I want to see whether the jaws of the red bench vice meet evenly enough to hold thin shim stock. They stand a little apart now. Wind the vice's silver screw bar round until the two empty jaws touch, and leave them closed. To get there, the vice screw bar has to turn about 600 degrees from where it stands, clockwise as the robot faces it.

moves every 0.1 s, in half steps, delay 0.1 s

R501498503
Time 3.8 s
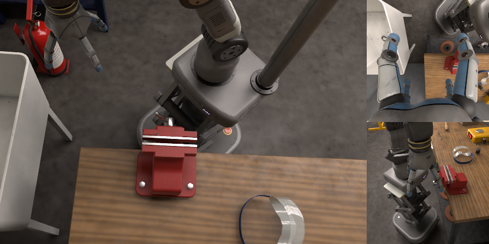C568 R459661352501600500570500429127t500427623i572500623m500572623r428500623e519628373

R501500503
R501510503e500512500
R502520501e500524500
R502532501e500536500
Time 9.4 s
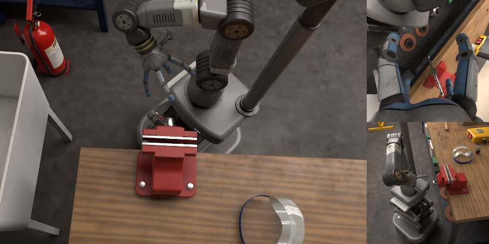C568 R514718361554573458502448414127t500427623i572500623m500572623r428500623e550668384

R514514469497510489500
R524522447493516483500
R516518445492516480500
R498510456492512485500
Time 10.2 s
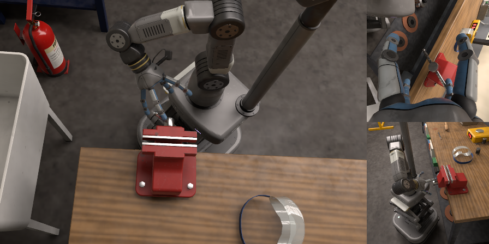C568 R511725348558562447485444418127t500427623i572500623m500571624r428500623e544669383

R458572498
R479582500
R511582501
R538574502m500491504
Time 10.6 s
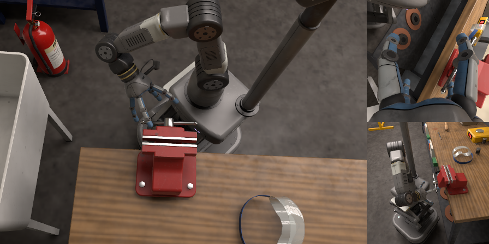C568 R504740347558561446484444419127t500427623i572500623m500581619r428500623e531671382

R562556503m500488506
R578534503m500484508
R589506502m500481509
R590480505m500479509
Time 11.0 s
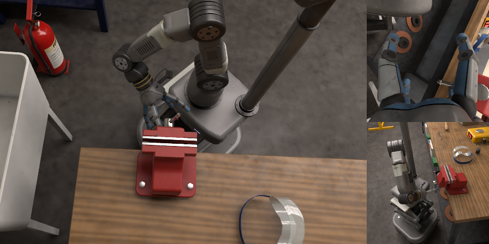C568 R516750346557561445482445419127t500427623i572500623m500583618r428500623e533670382

R581452505m500479508
R562432503m500482506
R531420501
R503416499m500501500
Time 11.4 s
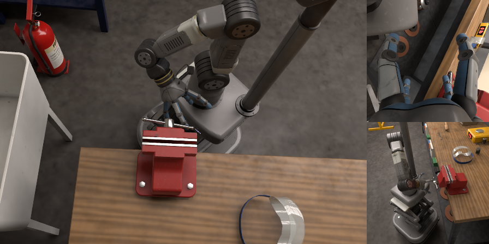C568 R530740346557562447483445418118t500427623i572500623m500558628r428500623e553669384

R473422499m500508498
R449434498m500514496
R428456496m500521495
R417480494m500524494
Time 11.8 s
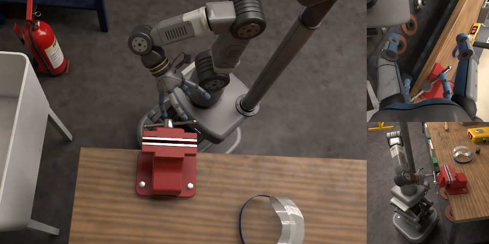C568 R524724346558563447485445418117t500427623i572500623m500558627r428500623e557669385

R417508499m500511496
R425532501m500504498
R441556500
R462572500
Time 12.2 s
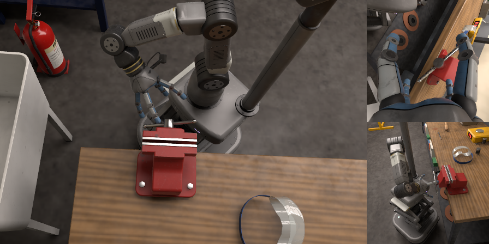C568 R507728346558562447484445418127t500427623i572500623m500573623r428500623e539669383

R488578501
R515578501
R543568500
R563554502m500494503
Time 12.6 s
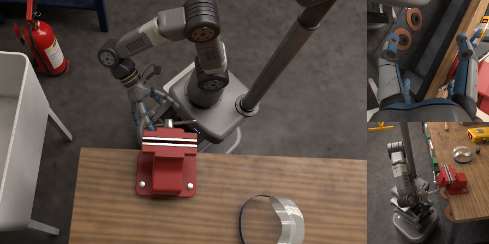C568 R506744345558561446484444419127t500427623i572500623m500582618r428500623e529671382

R578530503m500487507
R588504504m500483509
R588476504m500480509
R580454504m500480509
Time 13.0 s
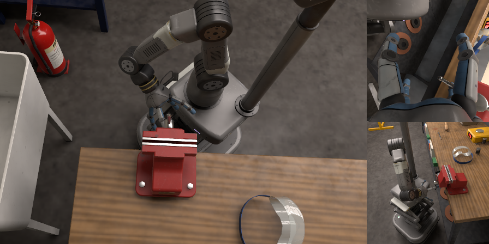C568 R521750345557562446481446418127t500427623i572500623m500581619r428500623e537669382

R554450504m500484506
R530458500
R512470499m500498500
R505478498m500504499
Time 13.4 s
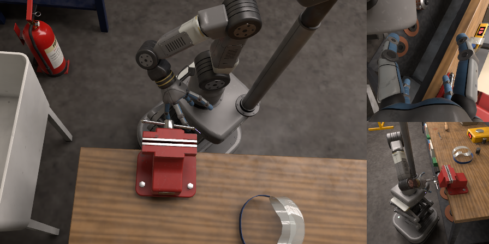C568 R531741345557562447483445418119t500427623i572500623m500559628r428500623e554669385

R503486499m500509498
Rm500512497
Rm500514495
Rm500515494
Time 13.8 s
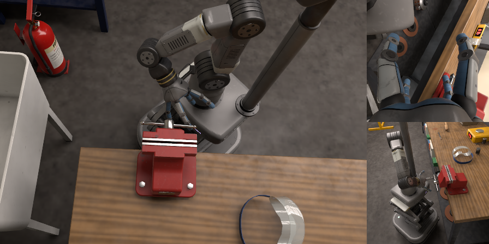C568 R531739345558562447484445418121t500427623i572500623m500561627r428500623e556669385

Rm500516494
Rm500517493
Rm500518492
Rm500517492
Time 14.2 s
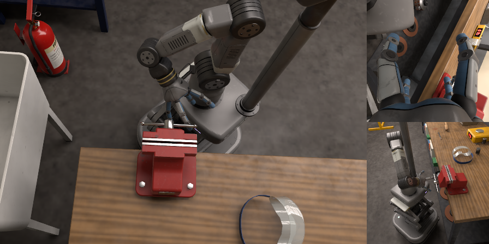C568 R532739345558562447484444418126t500427623i572500623m500567626r428500623e556669385

Rm500517492
hold
hold
Rm500511494
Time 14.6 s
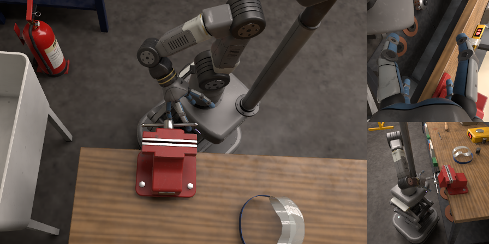C568 R532739345558562447484444418127t500427623i572500623m500575622r428500623e556669385

R496498498
Rm500505497
Rm500503498
Rm500501499
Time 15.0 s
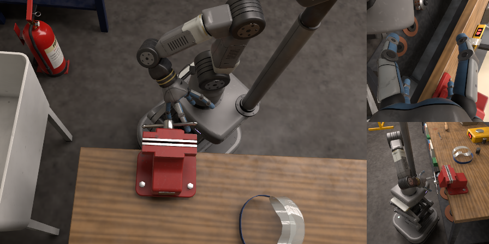C568 R531739345558562447484445418127t500427623i572500623m500580620r428500623e556669385

Rm500500499
R503496499m500499500
R506488497496504500500m500499501
R508478493491508500500m500500501
R505468491488512501500m500501500
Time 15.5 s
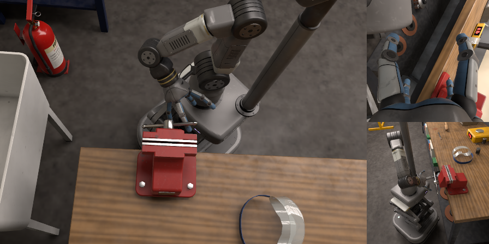C568 R532737344557561444482443420127t500427623i572500623m500574623r428500623e558669385

R496462491487514500500
R486460493487516500500
R474462493488514501500m500508497
R464466495493508501500m500509496
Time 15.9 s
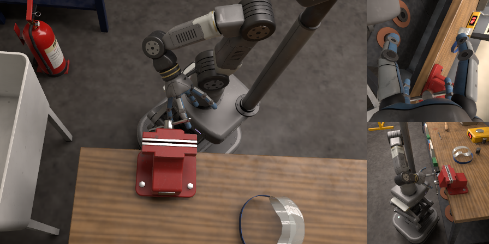C568 R531730342550556434474436427127t500427623i572500623m500568625r428500623e564670385

R456472497496504500500m500510496
R448478500m500510495
R444488502
R442498503
